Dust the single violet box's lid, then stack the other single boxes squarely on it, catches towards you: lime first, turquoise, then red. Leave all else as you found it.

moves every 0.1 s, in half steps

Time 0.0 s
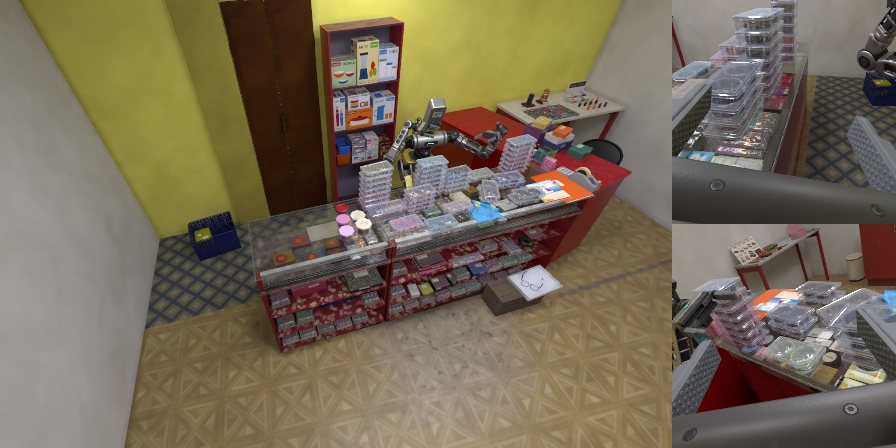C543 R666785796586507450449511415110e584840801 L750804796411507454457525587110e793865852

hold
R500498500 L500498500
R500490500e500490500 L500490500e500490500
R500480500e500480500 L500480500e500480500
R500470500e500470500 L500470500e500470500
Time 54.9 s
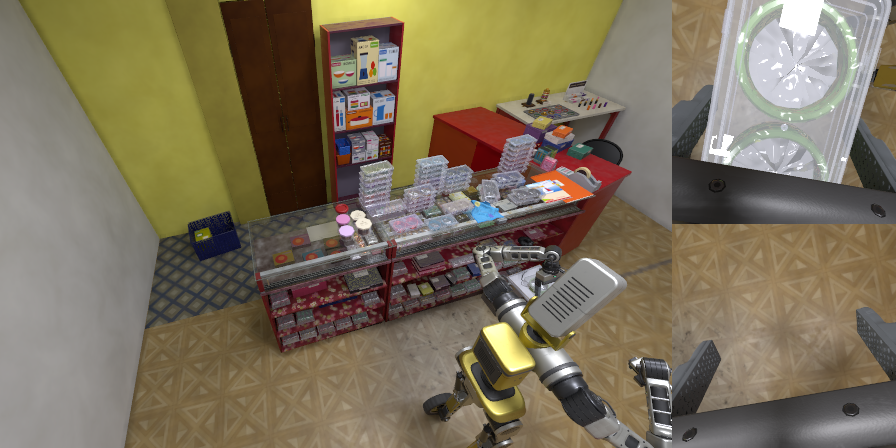C543 R770821372548587513526500403110e733818305 L726826471511594468405500467100e663806515

B547503569
B549503572
L499500502 B551503575
B552504577
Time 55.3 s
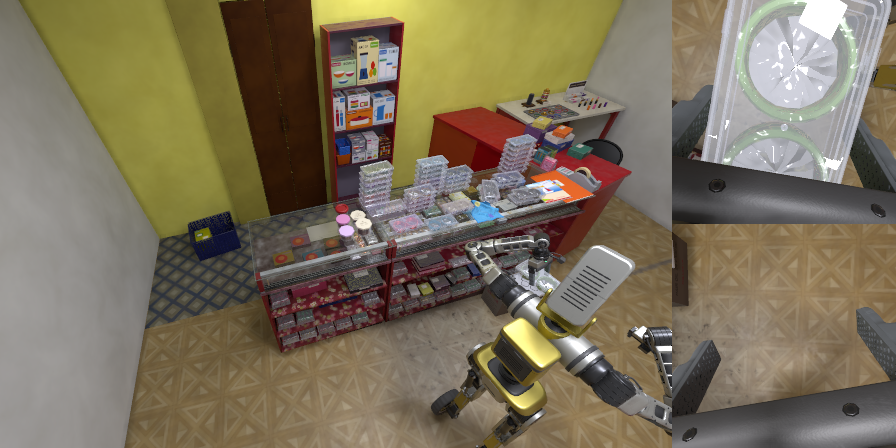C543 R789821401544587522544500410110e770818332 L727826490517594471413500450100e655806522

B554504580
B555504581
B556504583
B556505584
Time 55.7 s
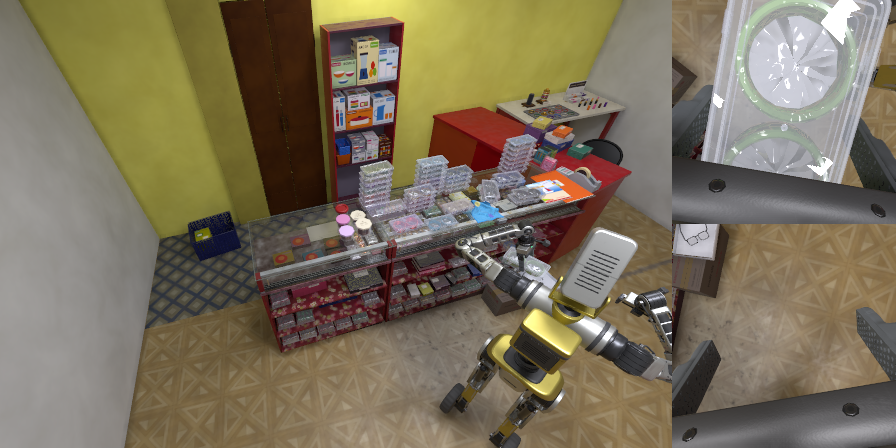C543 R806821449536587534567500426110e802818372 L721826518524594476431500428100e644806528

L498498501 B557505585
B558505585
B558504585
B557504585
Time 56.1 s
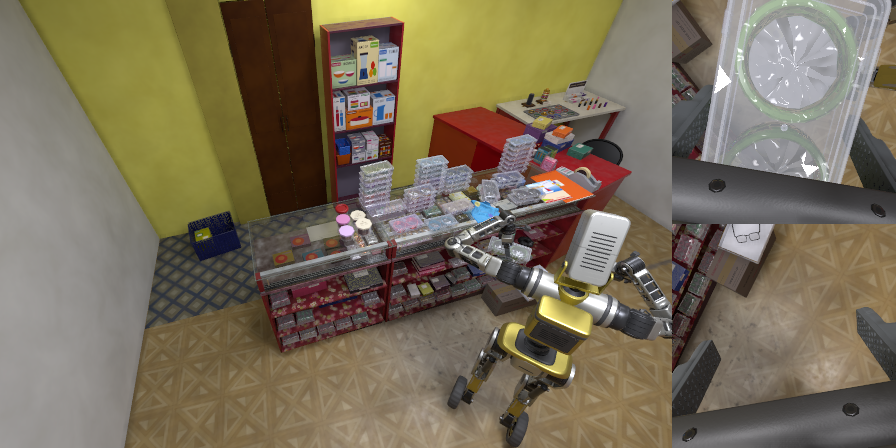C543 R808821497527587542584500446110e825818421 L709826541530594483452500412100e632806531

B557505585
B557505584
B556504582
B554504580
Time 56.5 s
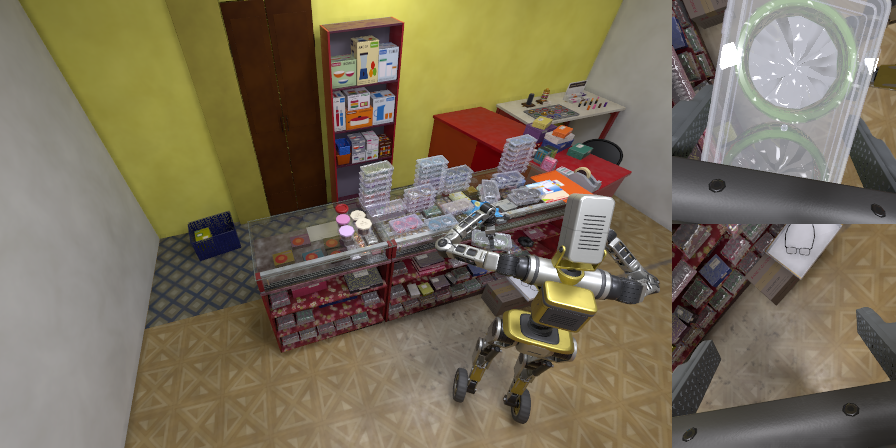C543 R799821542515587547595500469110e834818473 L692826560533594491475500403100e620806530

B552504578
B551504576
B550503574
B548503571
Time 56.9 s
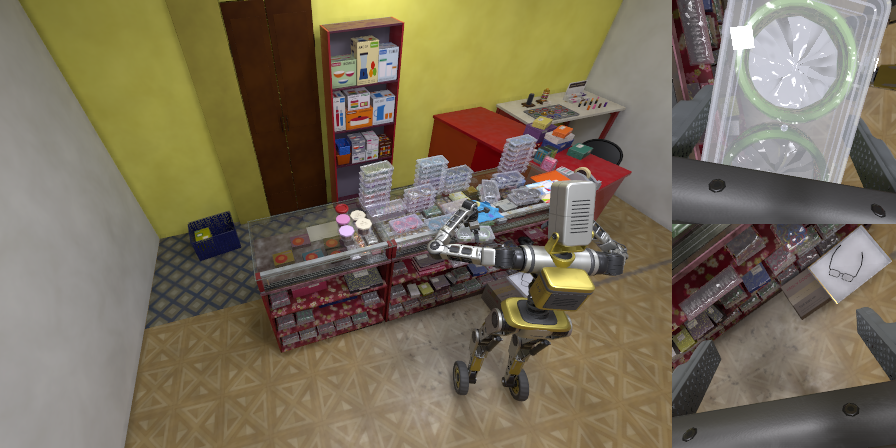C543 R781821580504587549600500492110e831818521 L672826572534594499498500400100e609806527

B545503567
B543502563
B540502560
B537502556
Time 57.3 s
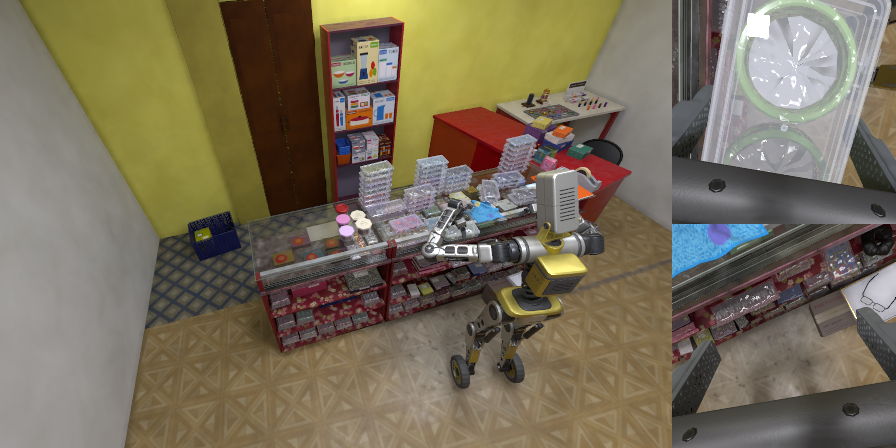C543 R760821607494587549599500511110e820818560 L655826579533594506517500402100e601806523

B535502551
B532501546
L502500501 B528501542
B525501537
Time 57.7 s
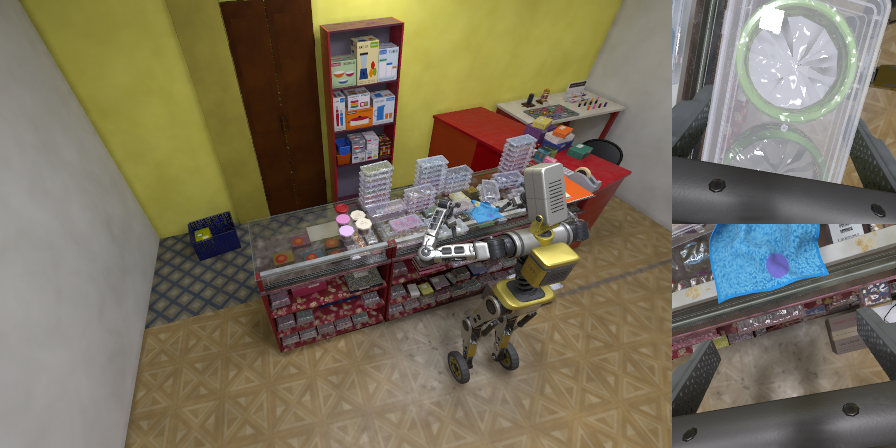C543 R741821624488587548597500524110e806818587 L641826582532594510531500405100e596806518

B522501532
L500498500 B518500527
R503500499 B514500521
B511500516
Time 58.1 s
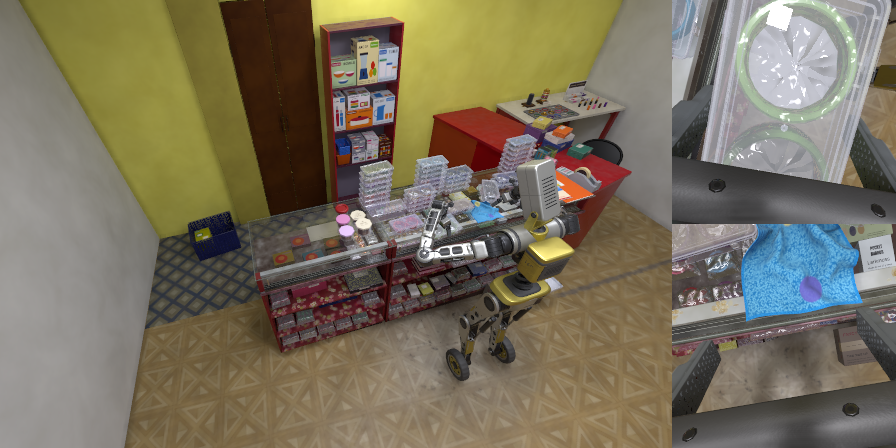C543 R731821632484587547595500532110e797818602 L634826583532594513538500407100e593806516

L502498501 B507500510
B503500505
B505500501
B514500500
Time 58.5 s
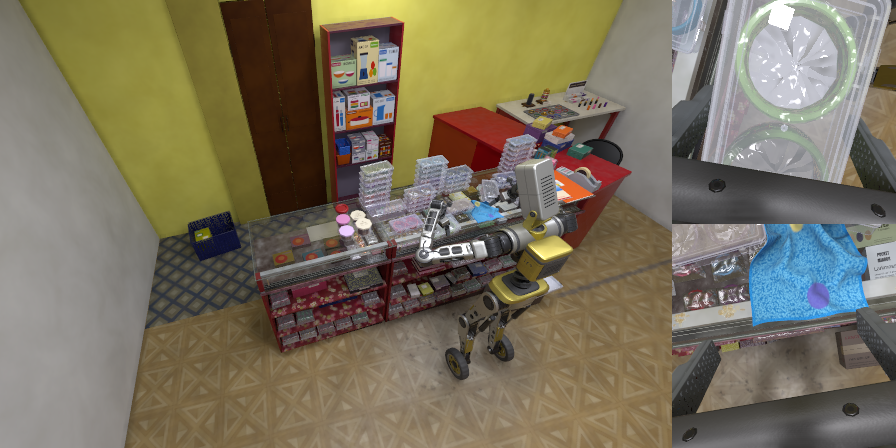C543 R728821634483587547594500533110e795818606 L632825584531594513539500408100e592806516

B520500499
R500502504 B516500500
hold
B501500500
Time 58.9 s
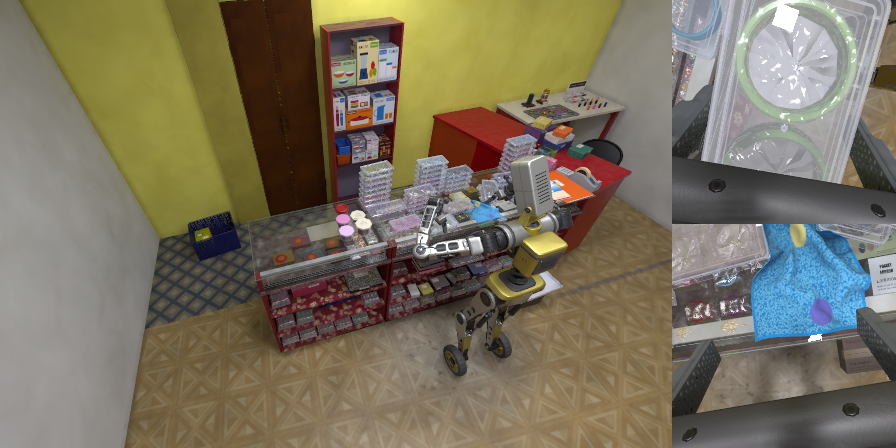C543 R726821640483587547594500533110e793818612 L630826589531594513539499408100e590806522

hold
B502500500
B504500500
B505500500
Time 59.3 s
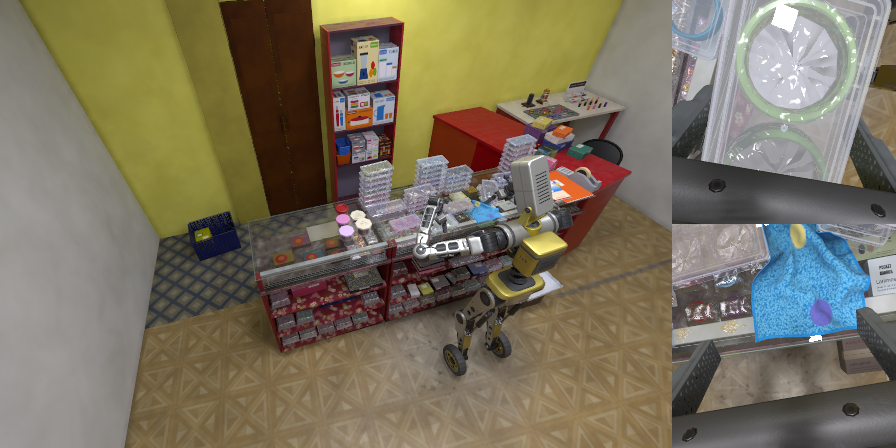C543 R726821641483587547594500533110e793817612 L630826590531594513539500408100e590806523

B505500500
B506500500
B507500500
B508500500
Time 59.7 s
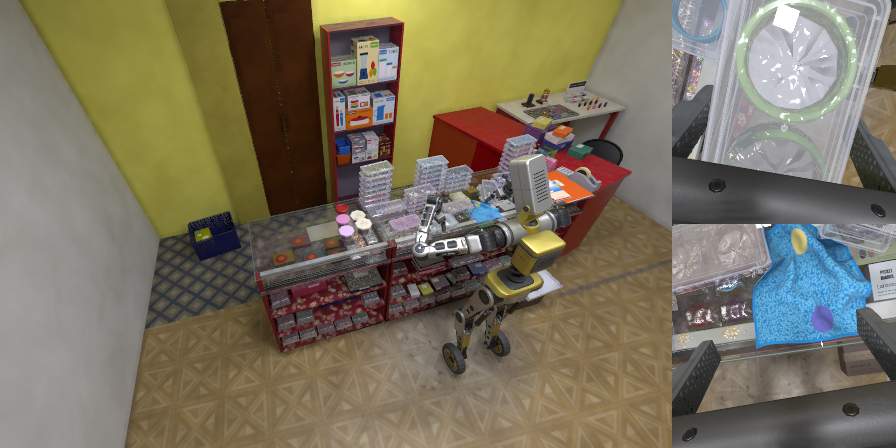C543 R725821643483587547594500533110e792817615 L629826593531594513539500408100e589806525

B509500500
B509500500
B509500500
B510500499
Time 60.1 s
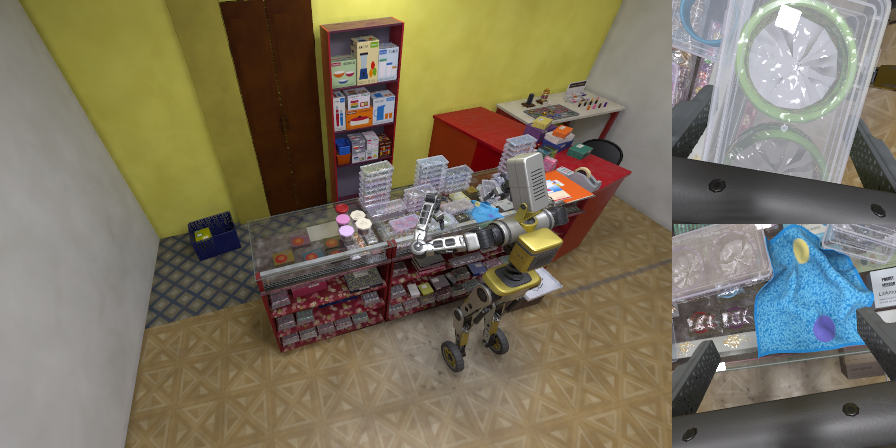C543 R724821647483587547594500533110e791817619 L628826597531594513539500408100e588806529

B510500499
B510500500
B510500500
R500500500 B511500500
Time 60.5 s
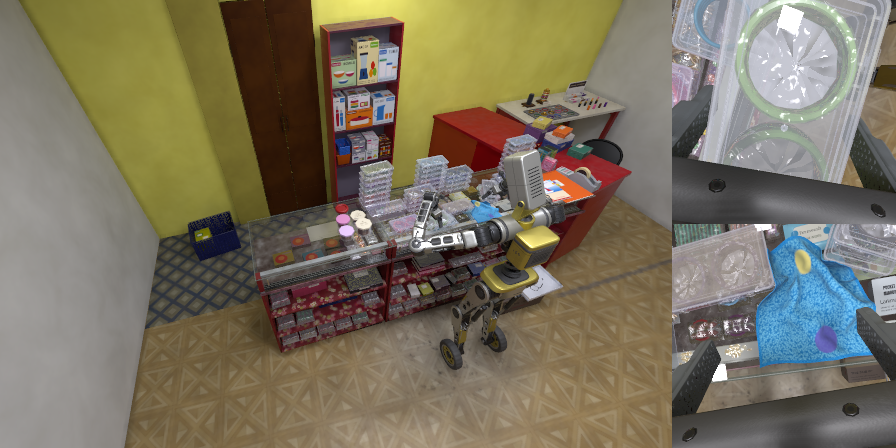C543 R723821651483587547594500533110e789817623 L626826601531594513539500408100e586806533

B511500500
B511500500
B510500500
B510500500
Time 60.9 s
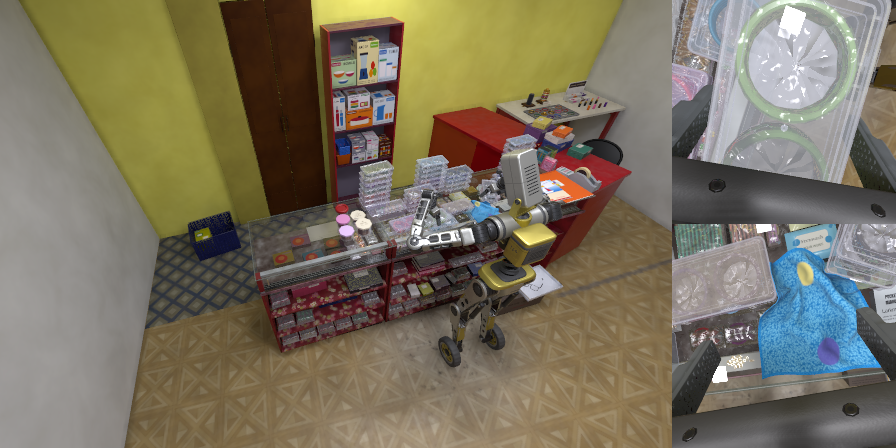C543 R721821656483587547594500533110e788817627 L625826605531594513539500408100e585806538

B510500499
B510500499
B509500500
B509500500
